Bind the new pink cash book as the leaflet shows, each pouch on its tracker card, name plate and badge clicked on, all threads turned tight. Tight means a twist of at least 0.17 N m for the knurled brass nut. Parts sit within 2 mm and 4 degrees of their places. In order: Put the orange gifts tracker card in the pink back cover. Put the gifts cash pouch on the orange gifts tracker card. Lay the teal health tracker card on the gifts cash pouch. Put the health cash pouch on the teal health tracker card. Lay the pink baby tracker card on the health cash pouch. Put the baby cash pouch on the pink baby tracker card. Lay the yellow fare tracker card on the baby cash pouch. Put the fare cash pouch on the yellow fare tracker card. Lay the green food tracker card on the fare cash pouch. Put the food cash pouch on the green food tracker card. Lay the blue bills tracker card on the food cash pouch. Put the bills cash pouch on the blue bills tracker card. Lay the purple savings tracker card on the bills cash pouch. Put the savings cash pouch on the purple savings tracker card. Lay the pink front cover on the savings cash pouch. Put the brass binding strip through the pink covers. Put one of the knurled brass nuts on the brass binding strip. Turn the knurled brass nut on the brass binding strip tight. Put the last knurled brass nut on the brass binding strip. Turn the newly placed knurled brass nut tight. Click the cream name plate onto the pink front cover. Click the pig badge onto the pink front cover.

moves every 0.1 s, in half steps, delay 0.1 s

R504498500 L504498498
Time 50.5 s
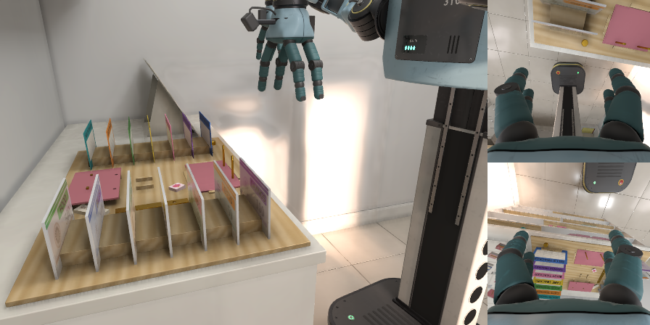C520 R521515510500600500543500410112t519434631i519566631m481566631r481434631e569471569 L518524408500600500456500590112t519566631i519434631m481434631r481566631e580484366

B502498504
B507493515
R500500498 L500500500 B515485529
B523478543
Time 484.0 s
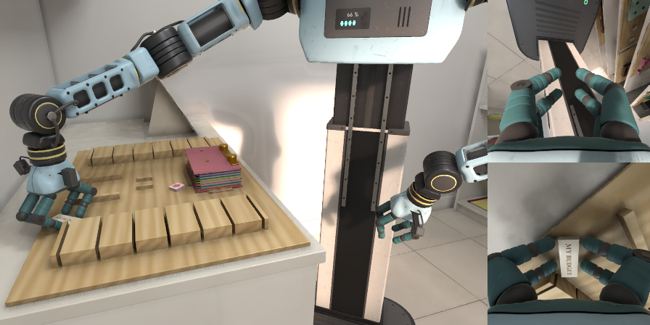C520 R408587396500600500537500593029t519478610i519523609m481523609r481477609e454510453 L587618435480588542406471516019t519518631i519482631m481482631r481518631e652525380

R503500502t500505500i500495500m500495500r500505500
Rt500503500i500495500m500495500r500505500
Rt500501499i500498499m500499499r500501499
Rt500502498i500496497m500496497r500503497
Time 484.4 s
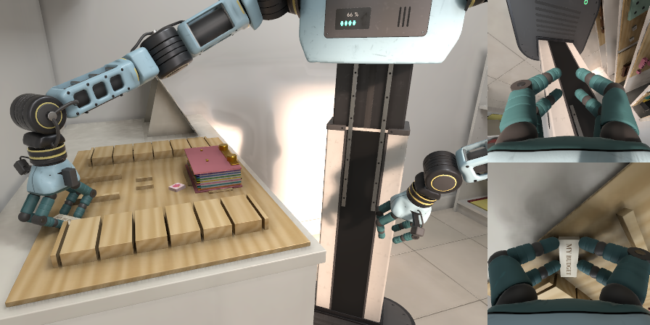C520 R408587396500600500537500593022t519481610i519519610m481519610r481481610e454510454 L587618435480588542406471516019t519518631i519482631m481482631r481518631e652525380

R502502501r500504497
Rt500503498
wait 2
R500488507
R503476511500498500500
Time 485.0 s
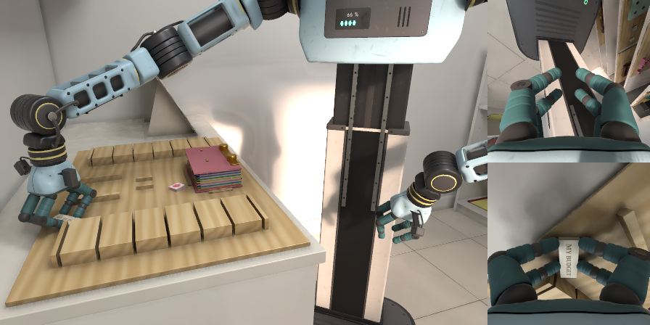C520 R408587396500600500537500593021t519481609i519519609m481519609r481481609e454510453 L587618435480588542406471516019t519518631i519482631m481482631r481518631e652525380

R514462508500486500500
R536452503500470500500
R575456491500442500500
R612466483500414500500
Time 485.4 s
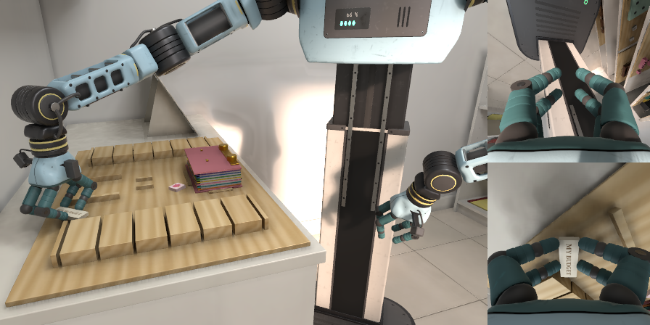C520 R410582397500600500531500595021t519481609i519519609m481519609r481481609e453508458 L587618435480588542406471516019t519518631i519482631m481482631r481518631e652525380

R642476477500392500500
R655480474501380498500
R662480475501376498500
R663480474501374498500
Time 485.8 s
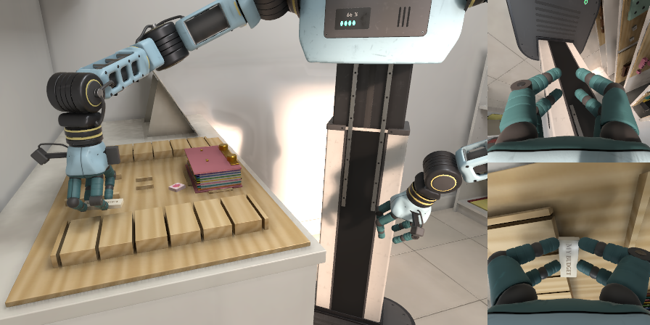C520 R433577393499600500468500595021t519481609i519519609m481519609r481481609e451506466 L587618435480588542406471516019t519518631i519482631m481482631r481518631e652525380

R663480474501374498500
R663480474502374497500
R663480474502374497500
R663482474501372498500
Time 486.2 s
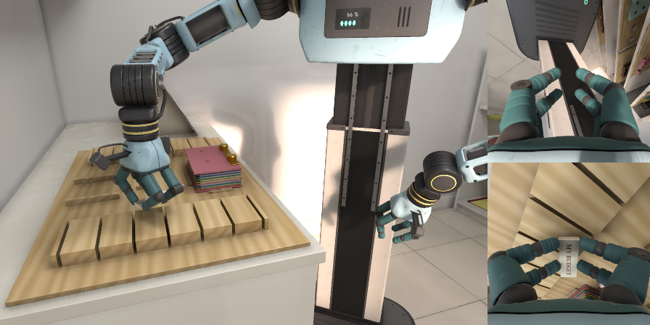C520 R459574389499600501414499551021t519481609i519519609m481519609r481481609e452508463 L587618435480588542406471516019t519518631i519482631m481482631r481518631e652525380

R661480473499372497500
R661480473501374498500
R658480473501376498500
R655480474501380498500
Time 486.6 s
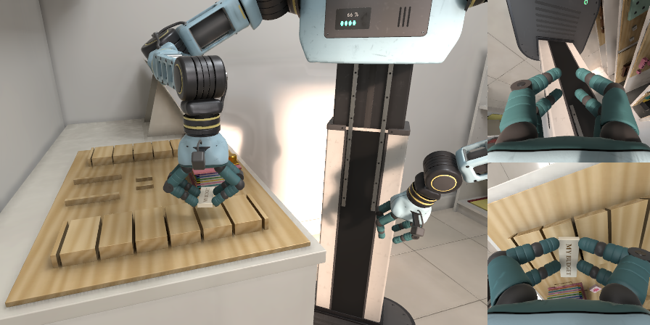C520 R486571384499600501402499480021t519481609i519519609m481519609r481481609e456512452 L587618435480588542406471516019t519518631i519482631m481482631r481518631e652525380

R637482477499392497500
R616484481498410499500
R584488488500434500500
R558492493500456500500
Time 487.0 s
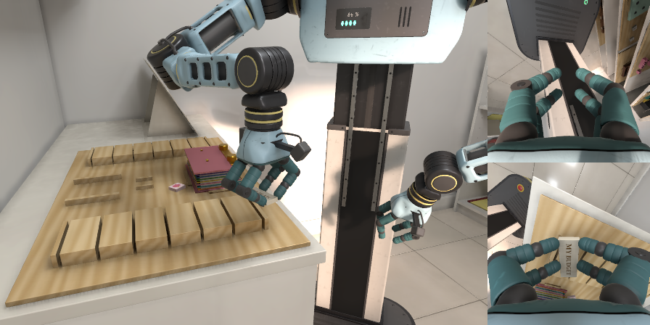C520 R508569380499600500431500428021t519481609i519519609m481519609r481481609e463515439 L587618434480588542406471516019t519518631i519482631m481482631r481518631e652525380

R530496497501476498500
hold
hold
hold
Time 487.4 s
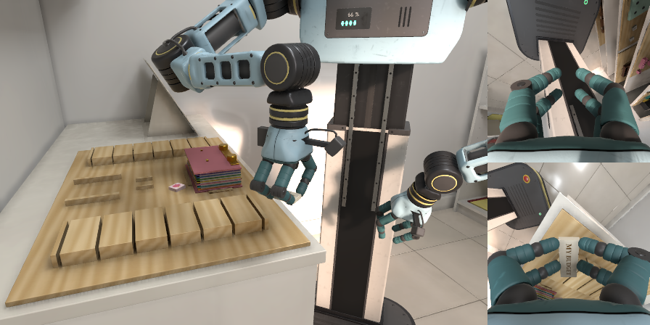C520 R514568379499600501443500418021t519481609i519519609m481519609r481481609e464515437 L587618434480588542406471516019t519518631i519482631m481482631r481518631e652525380

hold
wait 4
R499500502 B500500497
B499499489
B498497477
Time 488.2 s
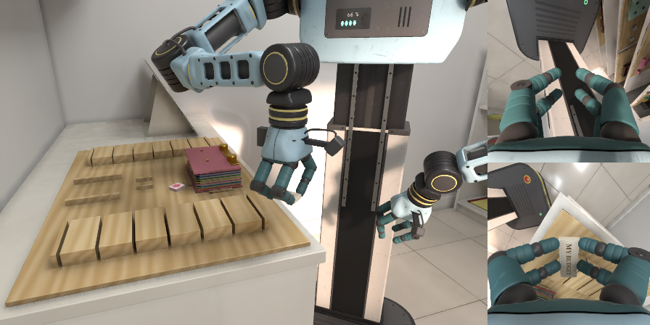C520 R513568379499600501442500418021t519481609i519519609m481519609r481481609e464515437 L587618434480588542406471517019t519518631i519482631m481482631r481518631e652525380

B497496464
B497495452
B496494443
B495492435
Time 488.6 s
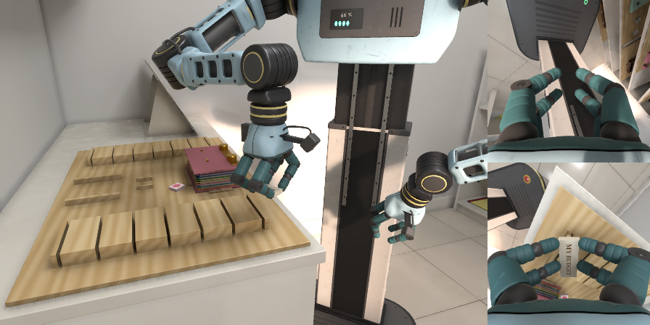C520 R505568387499600501434500424021t519481609i519519609m481519609r481481609e461515450 L584618435484588544408471526019t519518631i519482631m481482631r481518631e642525374

B494492429
R501498504 B494492424
B494492422
B494491422
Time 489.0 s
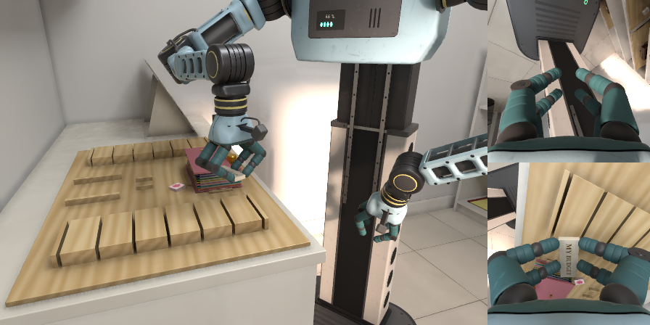C520 R487568410500600501418500442021t519481609i519519609m481519609r481481609e460515485 L575618438495588546416471547019t519518631i519482631m481482631r481518631e615525364

B494492425
B494492429
B495493435
B496494443
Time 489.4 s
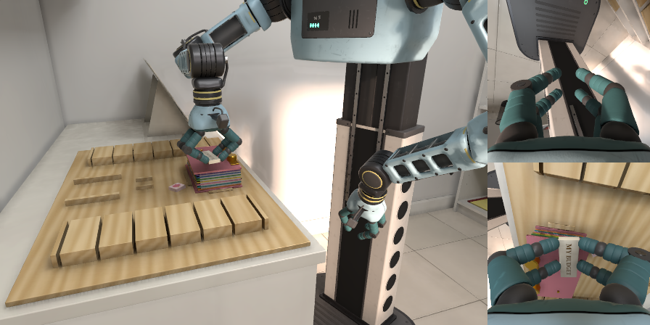C520 R476568434500600501408500461021t519481609i519519609m481519609r481481609e466515512 L568618442506588546429471564019t519518631i519482631m481482631r481518631e592525361

B497495453
B497496463
B498497475
B499499488
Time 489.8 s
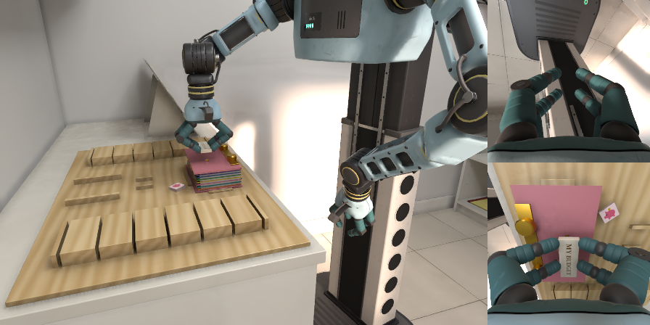C520 R472568450500600501403500474021t519481609i519519609m481519609r481481609e472515526 L565618445512588545438471573019t519518631i519482631m481482631r481518631e579525362

hold
hold
hold
hold
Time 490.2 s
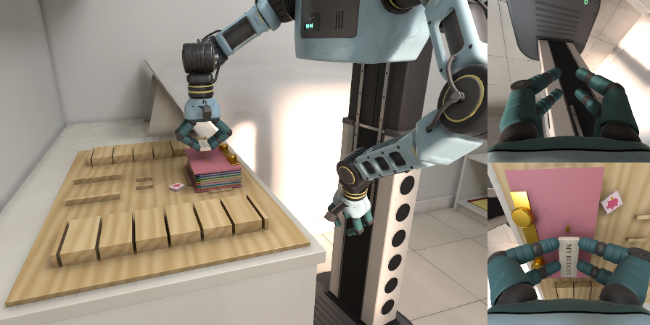C520 R472568451500600501403500475021t519481609i519519609m481519609r481481609e472515527 L565618445512588545439471573019t519518631i519482631m481482631r481518631e579525362

hold
R502498500
R502496498498498500500
hold
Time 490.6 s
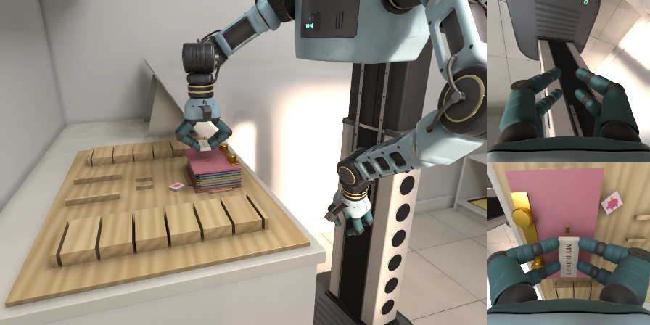C520 R472568451500600501403500475021t519481609i519519609m481519609r481481609e472515527 L565618445512588545439471573019t519518631i519482631m481482631r481518631e579525362

R502496498
hold
hold
hold
R505504493
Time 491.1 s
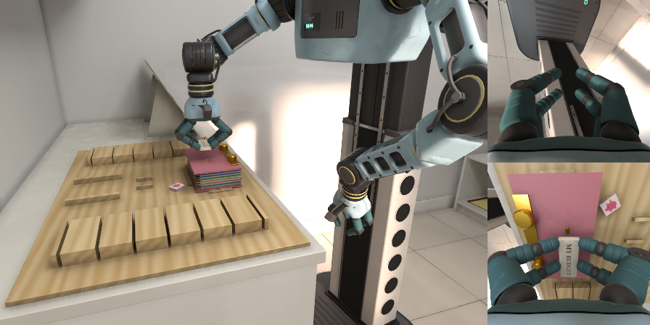C520 R472567450500600500403500474021t519481609i519519609m481519609r481481609e472515527 L565618445512588545439471573019t519518631i519482631m481482631r481518631e579525362

R509508482
R513516467500498500500
R515520457500496500500
R514522463
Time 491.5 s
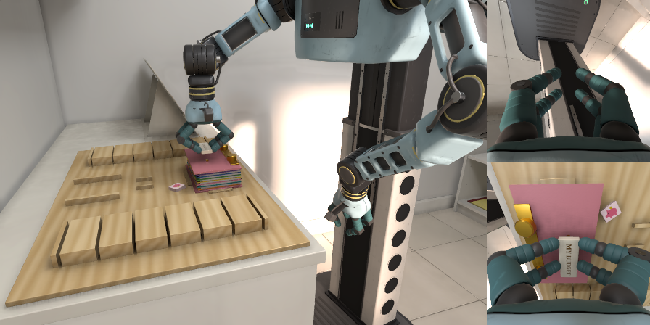C520 R474570446500600500404500473021t519481609i519519609m481519609r481481609e472516522 L565618445512588545439471573019t519518631i519482631m481482631r481518631e579525362

R510522476
R506516489
R504508497
hold
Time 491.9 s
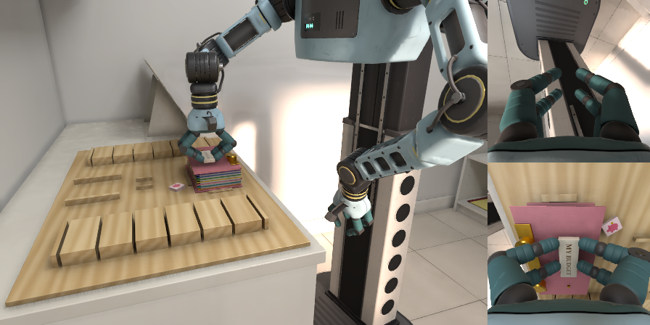C520 R475573442500600501404500472021t519481609i519519609m481519609r481481609e473517519 L565618445512588545439471573019t519518631i519482631m481482631r481518631e579525362

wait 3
R500500502
hold
R500502502
R500504500
R500506500
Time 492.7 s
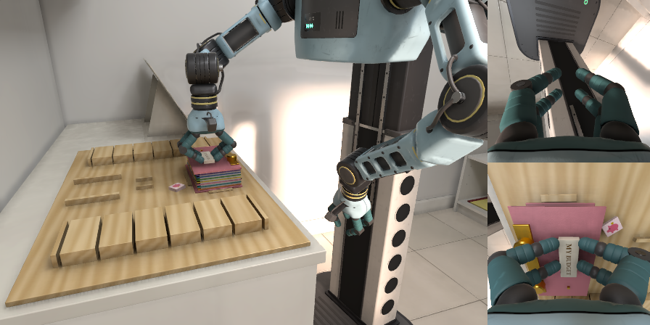C520 R475573442500600500404500472021t519481609i519519609m481519609r481481609e473517519 L565618445512588545439471573019t519518631i519482631m481482631r481518631e579525362

R502508500
R502508502
R500508502
R500508502
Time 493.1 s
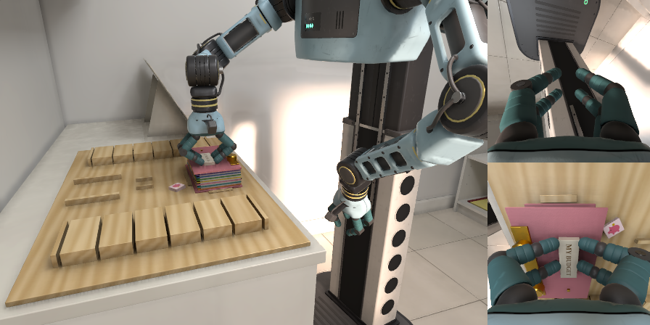C520 R475574442500600500404500472021t519482609i519519609m481519609r481481609e473517519 L565618445512588545439471573019t519518631i519482631m481482631r481518631e579525362

R500498502
hold
R500498502
hold
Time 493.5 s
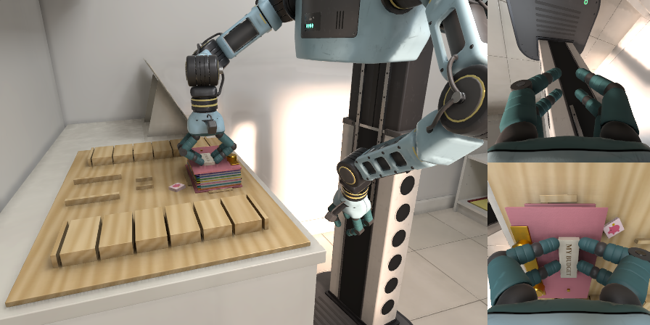C520 R475574442500600500404500472023t519481609i519520609m481519609r481480609e473517519 L565618445512588545439471573019t519518631i519482631m481482631r481518631e578525362

hold
hold
Rt500501500i500497499
Ri500499500m500499500r500501500
Rt500499500i500501500m500501500r500499500
Rt500497500i500503500m500503500r500497500
Rt500496500i500504500m500504500r500496500
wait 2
Rt500499500
Rt500499500m500501500
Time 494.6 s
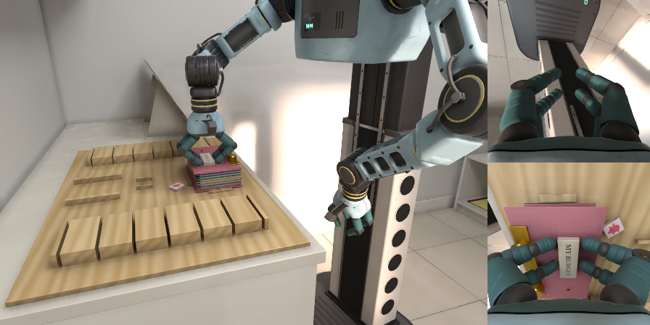C520 R475574442500600500404500472031t519477609i519524609m481523609r481477609e473517519 L565618445512588545439471573019t519518631i519482631m481482631r481518631e579525362

R502490502
R500480502
R487478504
R471484509
R467496511
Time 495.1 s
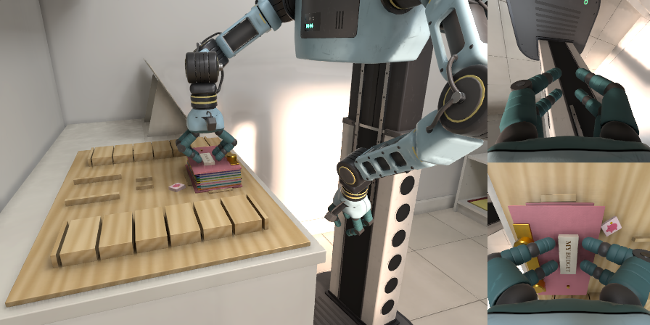C520 R474572443500600500404500472031t519476609i519524609m481524609r481477609e473517519 L565618445512588545439471573019t519518631i519482631m481482631r481518631e579525362

R471504511
R483510507
R492512503
R498514502
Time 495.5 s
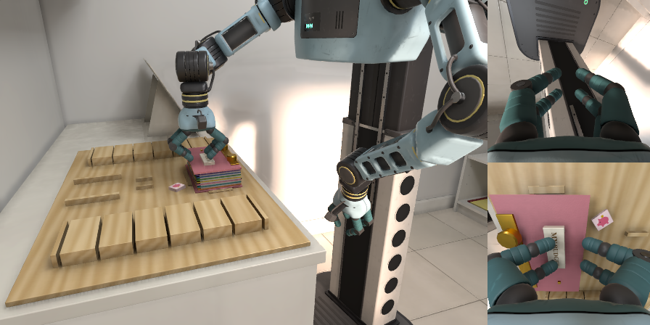C520 R469572444500600500404500472031t519476609i519524609m481524609r481476609e472515520 L565618445512588545439471573019t519518631i519482631m481482631r481518631e579525362

R500518502
R498522502r500499501
R498524500t500499502
R498524500r500498503
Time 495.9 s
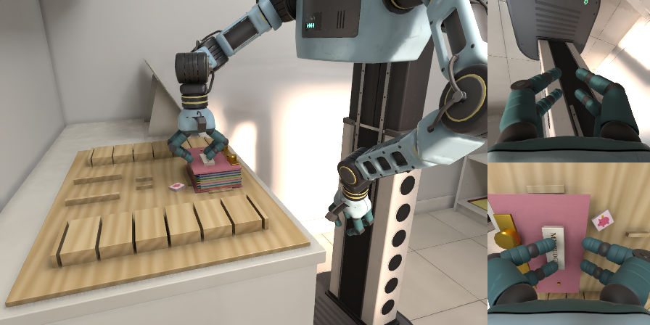C520 R470573444501600500404501472031t519477607i519524609m481524609r481477607e472516520 L565618445512588545439471573019t519518631i519482631m481482631r481518631e578525362

Rt500498503
hold
Rr500497504
hold
Rt500497504r500497505
R496518501r500496505
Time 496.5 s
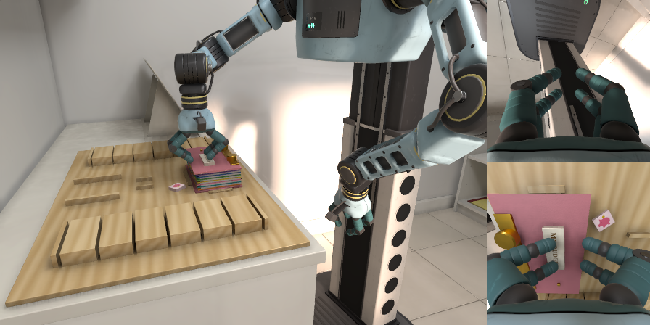C520 R470573444501600500404501472031t519477607i519524609m481524609r481477607e472516520 L565618445512588545439471573019t519518631i519482631m481482631r481518631e578525362

R496506501
R496486501t500497505r500496506
R498462502t500497504r500496505
R500444502
R505440503498500502500t500500499i500498499m500498499r500501499
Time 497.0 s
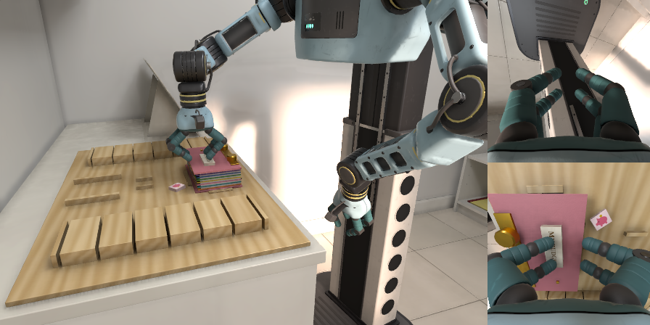C520 R469571444501600500404501472033t519474612i519524609m481524609r481474612e471515520 L564618445512588545439471573019t519518631i519482631m481482631r481518631e578525362

R505454503t500503497i500495498m500496498r500505496
R502474502t500501497i500501500m500501500r500501497
Rt500501498i500502501r500501498
hold
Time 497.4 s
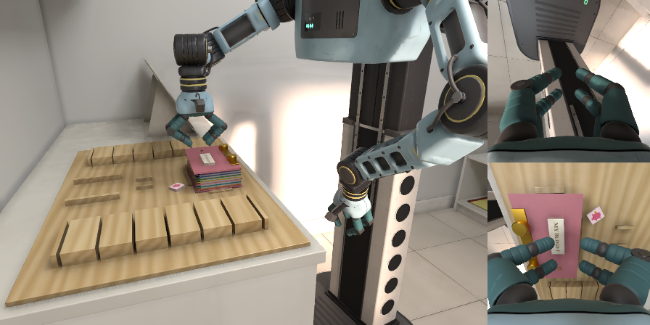C520 R469563444500600500404500472030t519476609i519522608m481522608r481476610e470512521 L565618445512588545439471573019t519518631i519482631m481482631r481518631e579525362

Rm500501501
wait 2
Rt500493507i500507507m500507507r500493507
Rt500474516i500530516m500530516r500471516
Rt500455514i500555511m500555511r500445511
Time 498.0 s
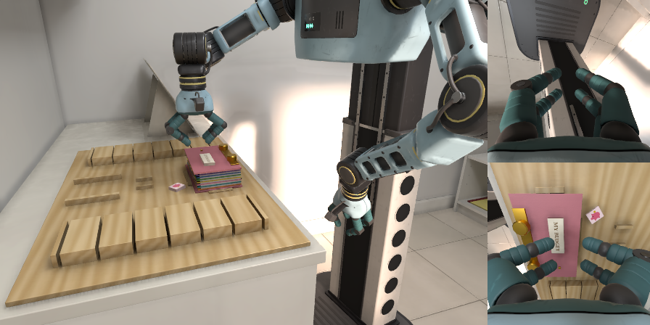C520 R469563444500600500404500472035t519474610i519525610m481525610r481475610e470512521 L565618445512588545439471573019t519518631i519482631m481482631r481518631e579525362

Rt500442499i500558500m500558500r500442500
Rt500455489i500546489m500546489r500454489
hold
hold
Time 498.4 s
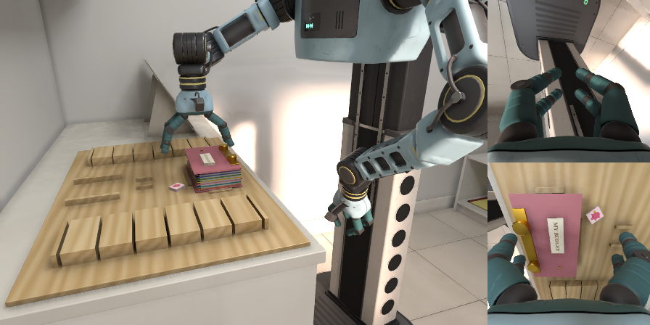C520 R469563444500600500404500472112t519416620i519582621m481581621r481417621e470512521 L565618445512588545439471573019t519518631i519482631m481482631r481518631e579525362

Ri500506496r500495496
Rt500495496m500504497
R500500500t500495496r500498498
R493500497500498502500
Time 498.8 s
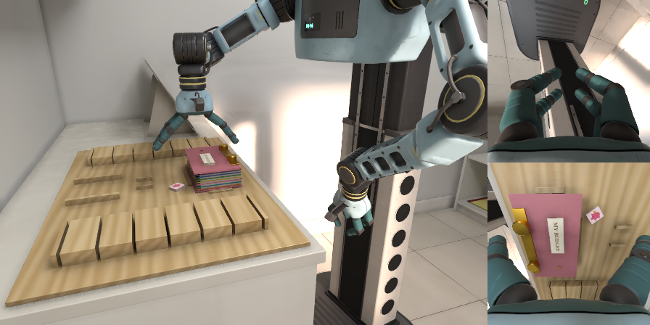C520 R469563444500600500404500472112t518409615i519595613m481593614r481407614e470512521 L565618445512588545439471573019t519518631i519482631m481482631r481518631e579525362

R480502491499498504500
R458506481499496508500
R434510470498494512500
R408514461497490517500
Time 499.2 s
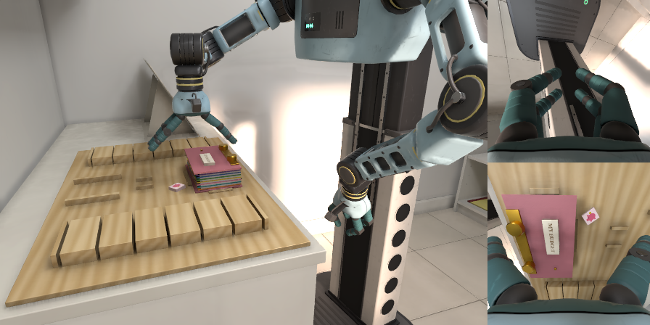C520 R464563442497600500404497471112t518407614i519595613m481594613r481408614e469511518 L565618445512588545439471573019t519518631i519482631m481482631r481518631e579525362

R391518451495488519500e498490452
R380518449495488521500
R382520449495488521500
R400530458497490521500
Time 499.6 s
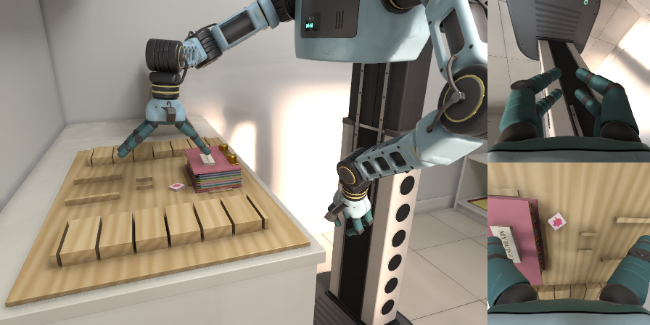C520 R449566435489599498407489466112t518407614i519595613m481594613r481408615e469509511 L565618445512588545439471573019t519518631i519482631m481482631r481518631e579525362

R424538468497492517500
R454540481
R478534491
R494522499
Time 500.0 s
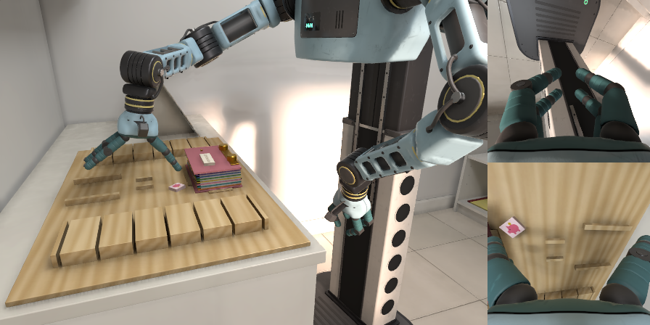C520 R434572428481598496410481461112t518407614i519595613m481594613r481408615e470508503 L565618445512588545439471573019t519518631i519482631m481482631r481518631e579525362

hold
hold
hold
hold
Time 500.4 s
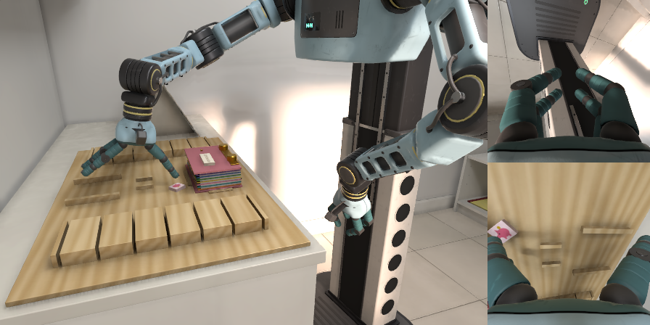C520 R433574428480598495410480461112t518407614i519595613m481594613r481408615e470509502 L565618445512588545439471573019t519518631i519482631m481482631r481518631e579525362

R502500502
R502504502
R504508501
R504510501
R502512502
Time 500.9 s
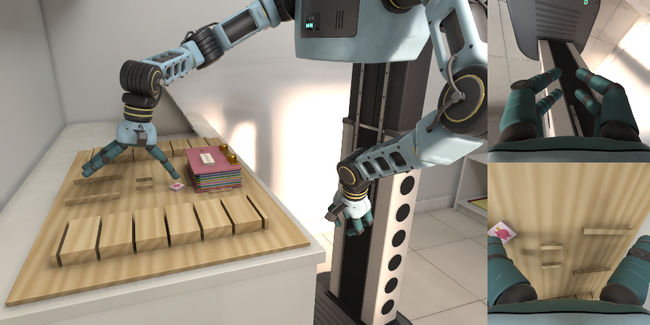C520 R434576428480598495410480461112t518407614i519595613m481594613r481408615e471509502 L565618445512588545439471573019t519518631i519482631m481482631r481518631e579525362

R502512502
R500512502
R502512502
R502512502
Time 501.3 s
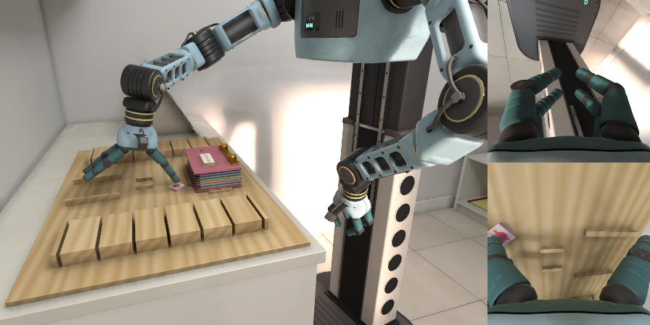C520 R434578428480598495410480461112t518407614i519595613m481594613r481408615e471510501 L565618445512588545439471573019t519518631i519482631m481482631r481518631e579525362

R502512502
R500512502
R500510502
R500508502
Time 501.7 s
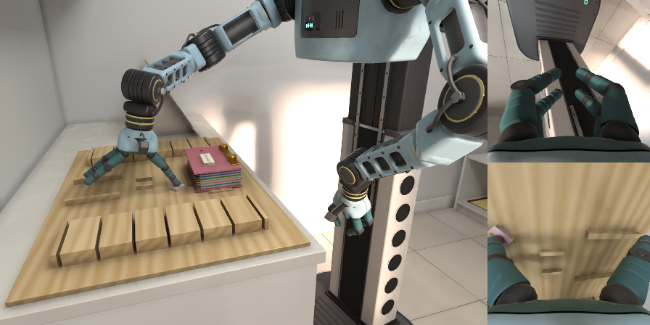C520 R434580428480598495410480461112t518406613i519595613m481594613r481408615e472511501 L565618445512588545439471573019t519518631i519482631m481482631r481518631e579525362

R502498502t500499499
hold
hold
hold
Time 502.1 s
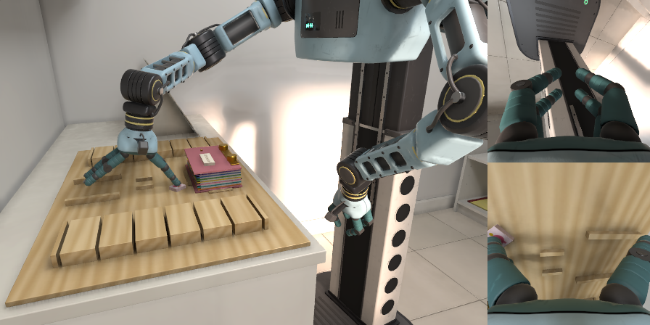C520 R434580428480598495410480461112t518406613i519595613m481594613r481408615e472511501 L565618445512588545439471573019t519518631i519482631m481482631r481518631e579525362

Rt500499499
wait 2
R500502502498500502500
hold
R500504502
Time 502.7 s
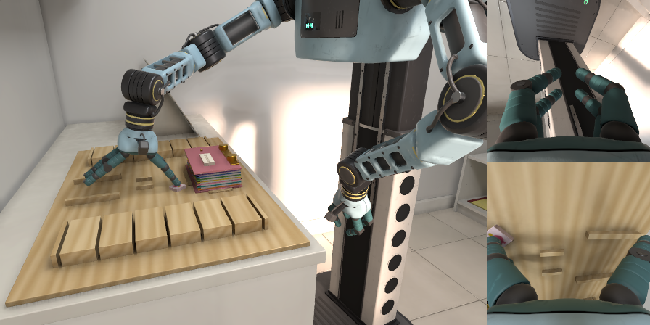C520 R434580428480598495410479461112t518405613i519595613m481594613r481408615e472511501 L565618445512588545439471573019t519518631i519482631m481482631r481518631e579525362

hold
hold
hold
R501504492
R499504480
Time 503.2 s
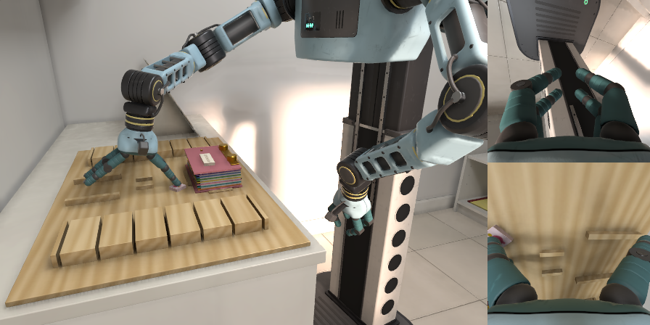C520 R434580428480598495410480461112t518405612i519595613m481594613r481408615e472511501 L565618445512588545439471573019t519518631i519482631m481482631r481518631e579525362

R499502468
R496502462t501500500
R497502460
R496502464
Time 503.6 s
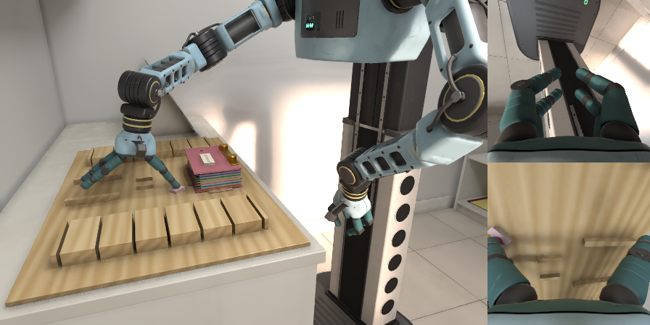C520 R433580424481598495410480461112t518405612i519595613m481594613r481408615e473510496 L565618445512588545439471573019t519518631i519482631m481482631r481518631e578525362

R498502476t501501501
hold
hold
Rt500502502
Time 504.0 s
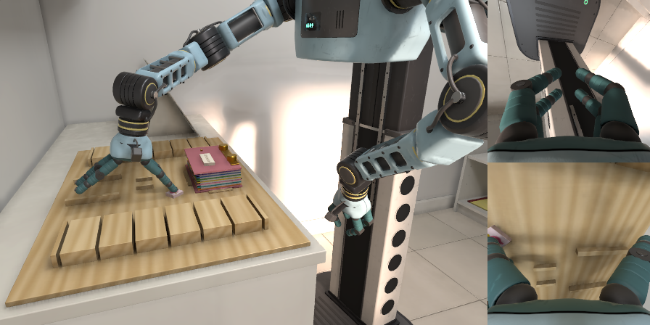C520 R433580419481598495410480461112t519404611i519595613m481594613r481408615e475509490 L565618445512588545439471573019t519518631i519482631m481482631r481518631e578525362

hold
Rt500503503
R500494502500502500500
R502486502500504502500
R504480499498518502500t500503503
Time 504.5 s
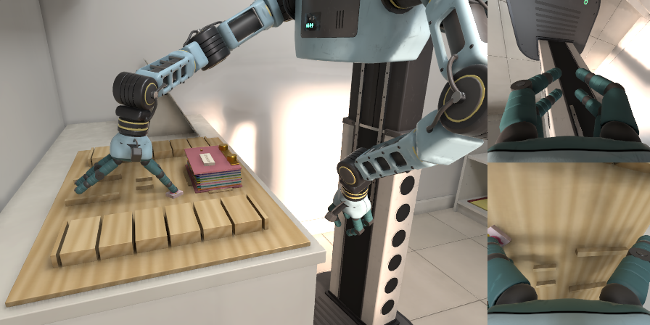C520 R433580419481598495410480462112t519405612i519595613m481594613r481408615e475509490 L565618445512588545439471573019t519518631i519482631m481482631r481518631e579525362

R508478501498540502500
R512478500498568498500t500499499
R516476501499594496500
R520474501499612494500
